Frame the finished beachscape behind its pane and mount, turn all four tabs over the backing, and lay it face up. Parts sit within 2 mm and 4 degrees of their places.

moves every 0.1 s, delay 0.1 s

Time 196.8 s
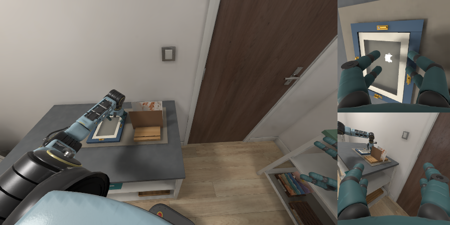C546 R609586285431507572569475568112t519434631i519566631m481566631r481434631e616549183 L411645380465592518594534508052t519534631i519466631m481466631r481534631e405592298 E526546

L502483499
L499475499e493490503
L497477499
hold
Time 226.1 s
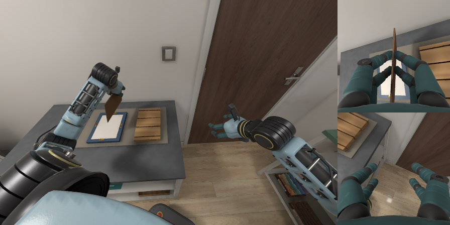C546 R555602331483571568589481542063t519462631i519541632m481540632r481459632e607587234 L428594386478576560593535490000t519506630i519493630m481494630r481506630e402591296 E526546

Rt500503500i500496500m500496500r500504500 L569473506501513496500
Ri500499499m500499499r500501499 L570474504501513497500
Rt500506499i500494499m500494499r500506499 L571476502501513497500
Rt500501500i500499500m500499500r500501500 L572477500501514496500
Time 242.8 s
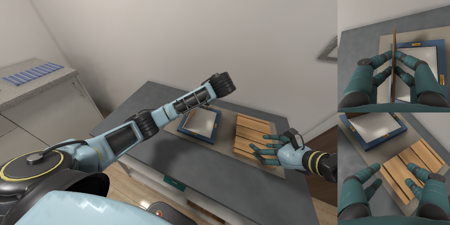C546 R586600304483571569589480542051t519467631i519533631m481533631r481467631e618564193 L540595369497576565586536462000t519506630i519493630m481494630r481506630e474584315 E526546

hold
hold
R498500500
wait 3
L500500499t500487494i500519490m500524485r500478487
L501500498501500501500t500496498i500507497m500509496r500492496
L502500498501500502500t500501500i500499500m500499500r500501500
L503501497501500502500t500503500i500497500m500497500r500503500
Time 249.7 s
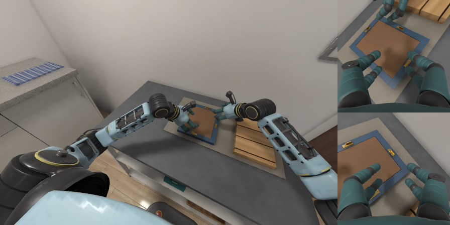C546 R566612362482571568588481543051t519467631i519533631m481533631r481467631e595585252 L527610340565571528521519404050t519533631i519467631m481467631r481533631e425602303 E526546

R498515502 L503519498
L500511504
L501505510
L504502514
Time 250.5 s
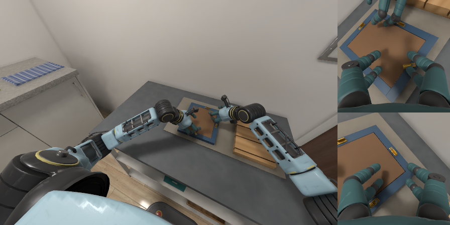C546 R566617364483571569588481543051t519467631i519533631m481533631r481469631e594586252 L531616344565571528521519404050t519533631i519467631m481467631r481535631e428603304 E526546

L508498501
L504496500
Rr500497500 L500491500
Rr500496501 L497486503
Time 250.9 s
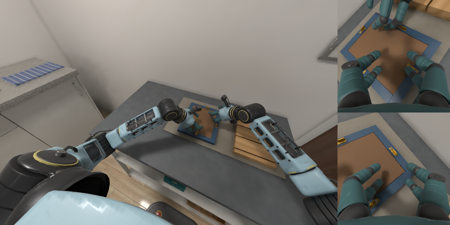C546 R566617364482571569588481543051t519467631i519533631m481533631r481468631e594586252 L533616346565571528521520404050t519533631i519467631m481467631r481532631e431603305 E526546

L492487520r500501500
L487491541
L484496558
L482497566
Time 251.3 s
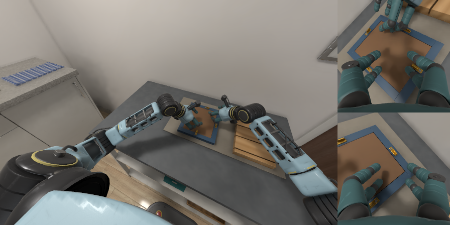C546 R566617364483571569588481542051t519467631i519533631m481533631r481468631e594586252 L531612353565571528521520404050t519533631i519467631m481467631r481533631e431600308 E526546

Rr500496501 L481498568
Rr500495501 L482499565
L487506547
Rr500495500 L493513526
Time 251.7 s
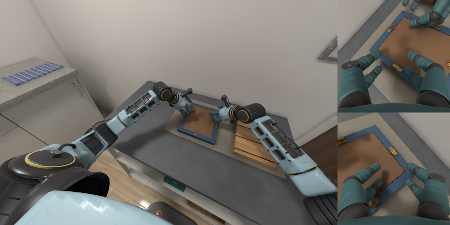C546 R566617364483571569588481543051t519467631i519533631m481533631r481468631e594586252 L526612375565571528520519404050t519533631i519467631m481467631r481533631e434595313 E526546

L499514509
L504510502
Rr500495500 L510505498
Rr500494501 L515501495
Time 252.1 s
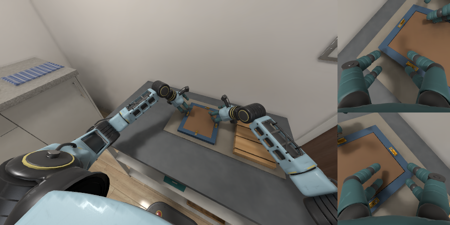C546 R566617364483571569588481543051t519467631i519533631m481533631r481468631e594586252 L525616379565571528521519404050t519533631i519467631m481467631r481533631e435596313 E526546

L515500490
L513500486
L509500485
L505499487r500503501
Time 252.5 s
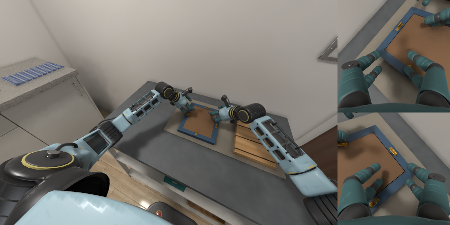C546 R566617364483571569588480543051t519467631i519533631m481533631r481468631e594586252 L529616377565571529521520404050t519533631i519467631m481467631r481530630e437596313 E526546

L502498492r500505501
L500496496r500506501
Rr500494500 L500491499r500506501
L500486501
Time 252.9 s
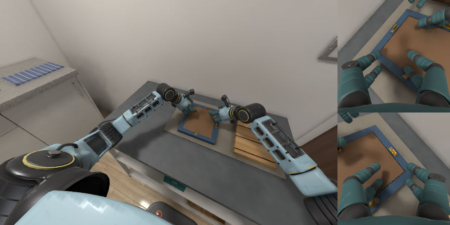C546 R566617364483571569588481543051t519467631i519533631m481533631r481467631e594586252 L530616374565571529521520404050t519533631i519467631m481467631r481531631e437597312 E526546

Rr500493501 L500487501r500503500
Lr500499499
hold
Lr500498500
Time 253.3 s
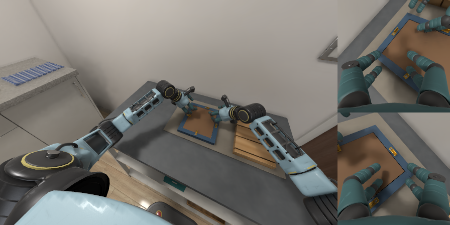C546 R566617364483571569588480543051t519467631i519533631m481533631r481467631e594586252 L530612374565571529521520404050t519533631i519467631m481467631r481535631e437596313 E526546

hold
Rr500493500
R499495499 L497499489e493500499
R499483499 L493500470500499500500
R499478504501504500500 L490502458
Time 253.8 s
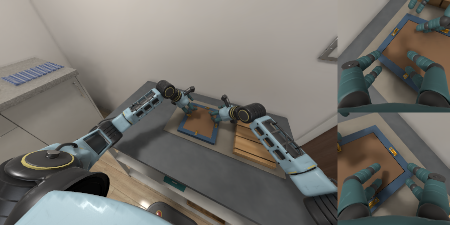C546 R566617364482571568588481543051t519467631i519533631m481533631r481464631e594586252 L530612373565571529521520404050t519533631i519467631m481467631r481533631e437596313 E526546

R500481514503510500500r500502500 L491506459
R501489523505515500500r500505500 L493511470
R502496530507518500500 L497515484499500500500
R503498533508520500500r500504500 L498515493
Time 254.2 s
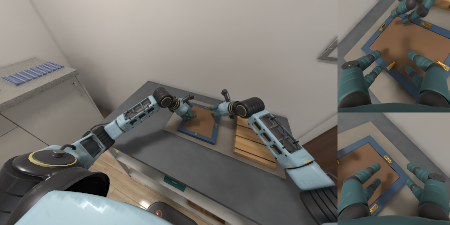C546 R566611369490569572592480533051t519467631i519533631m481533631r481464631e592584255 L527614362565570530522520405050t519533631i519467631m481467631r481533631e430599309 E526546

R502499533508520500500
R501498532508520500500 L500504498
R501499532508520500500
R501503527507517499500
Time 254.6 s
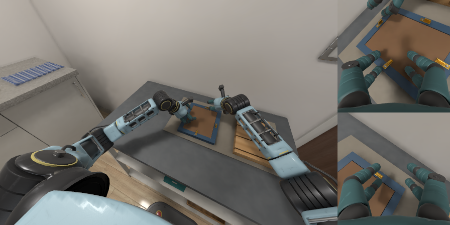C546 R567611380506563578597478510051t519467631i519533631m481533631r481467631e583584262 L527617361565571529522519404050t519533631i519467631m481467631r481532631e428600307 E526546

R501511517
R500515505502506499500 Lr500502500
R501513496
R500507490e507505493
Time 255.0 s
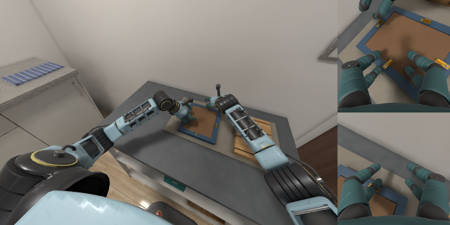C546 R568614385516559579597477497051t519467631i519533631m481533631r481467631e575582267 L527617361565571529522519404050t519533631i519467631m481467631r481532631e429600307 E526546

R498502485
R493501484
R488501485
R485501489 Lr500503500
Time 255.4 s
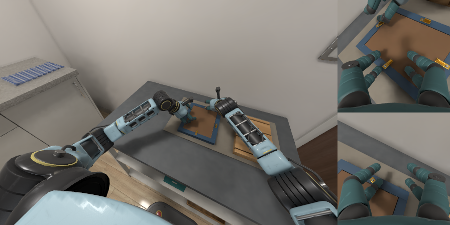C546 R567615382517559579597477496051t519467631i519533631m481533631r481468631e578585264 L527617361565571529522519404050t519533631i519467631m481467631r481532631e429600307 E526546

R486500494r500498500
R489499497r500497500 Lr500503501
R493497498
R497493498r500496500 Lr500503501
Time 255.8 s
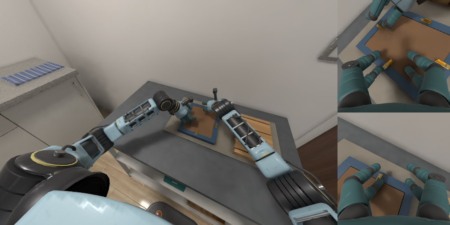C546 R563615380517559579597477497051t519467631i519533631m481533631r481469631e577586263 L527617361565571529522519404050t519533631i519467631m481467631r481532631e429600307 E526546

R501488499r500496500
R505486492499496500500
R509489478497490500500r500499500
R512494464495485500500r500501500 Lr500504501
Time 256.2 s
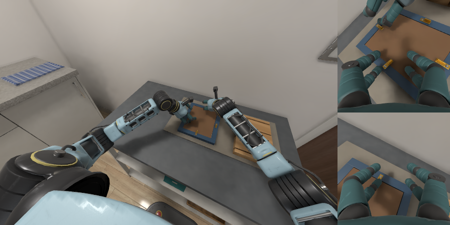C546 R563612378514560579597477500051t519467631i519533631m481533631r481465631e581586262 L527617361565571529522519404050t519533631i519467631m481467631r481533631e429600307 E526546

R514497456494482500500e545504467
R514498454493480500500
R514500453493479500500r500501500
R514500454492479500500
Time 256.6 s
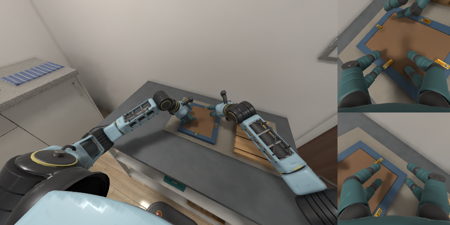C546 R567611364498565576595478522051t519467631i519533631m481533631r481466631e594587251 L527617361565571529522519404050t519533631i519467631m481467631r481532631e429600307 E526546

R514499454492479500500
R512504461493482500500
R507511474
R502515487
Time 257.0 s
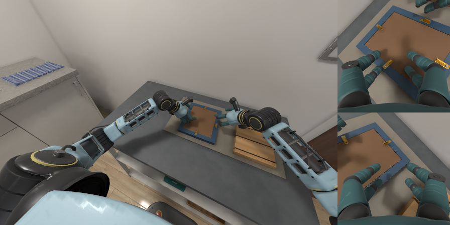C546 R570612352485570570589479540051t519467631i519533631m481533631r481466631e602586243 L527617361565571529522519404050t519533631i519467631m481467631r481532631e429600307 E526546

R497513495 Lr500505500
R492508499
R486503502
R484500507
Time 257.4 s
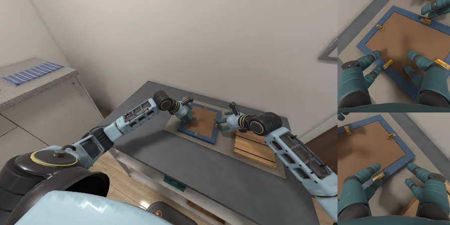C546 R569616350483571568588480543051t519467631i519533631m481533631r481467631e603587240 L527617361565571529522519404050t519533631i519467631m481467631r481533631e429600307 E526546

R485500512
R489500514
R494500513 Lr500505501
R498499509r500498500
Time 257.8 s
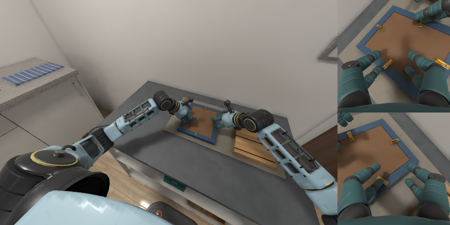C546 R565616354482571568588480543051t519467631i519533631m481533631r481468631e600588244 L527617361565571529522519404050t519533631i519467631m481467631r481533631e429600307 E526546

R500497505r500498500 Lr500505501
R500493501 L500496499
R500488499r500499501 L500487499
R500485487501500501500e509495492 L489481495500500499500
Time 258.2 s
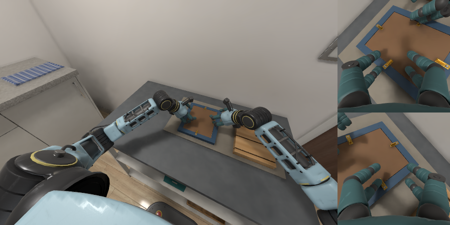C546 R565615356483571568588480543051t519467631i519533631m481533631r481466631e599587246 L527617361564571529522519404050t519533631i519467631m481467631r481534631e429600307 E526546

R501487469502500504500r500501500e518499475 L469480489498500495500r500500499
R501490451503499506500 L449485483496500492500r500497499
R501493441503499507500 L438488480495501490500
R501494438503499507500 L446491482495501492500r500497500
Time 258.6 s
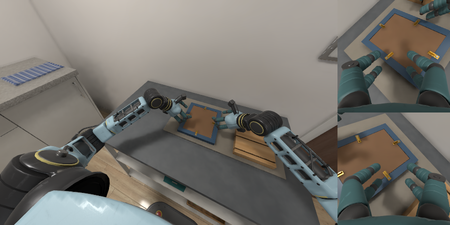C546 R565611346480569570589483543051t519467631i519533631m481533631r481467631e603587240 L517611357568568527523515404050t519533631i519467631m481467631r481535631e421598305 E526546

R501495438502499508500 L465494488497501495500
R501497448502499507500 Lr500499500
R501498466
hold
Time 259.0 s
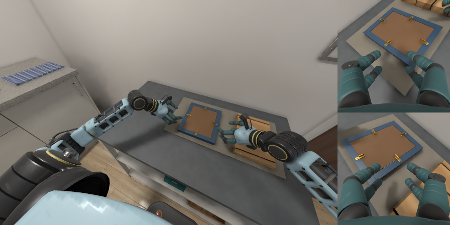C546 R565609327474564572590489543051t519467631i519533631m481533631r481467631e612586219 L506609354572564524523511403050t519533631i519467631m481467631r481533631e406594298 E526546

hold
hold
hold
R499511499 L501511498
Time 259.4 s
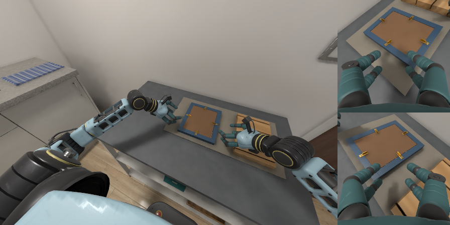C546 R565609326473564572590489543051t519467631i519533631m481533631r481467631e612586218 L506609354572565524523511403050t519533631i519467631m481467631r481533631e406594298 E526546

R498523500 L502522497
R496533500 L502532497
R496534501 L502533497500500499500
R493526501 L505525495
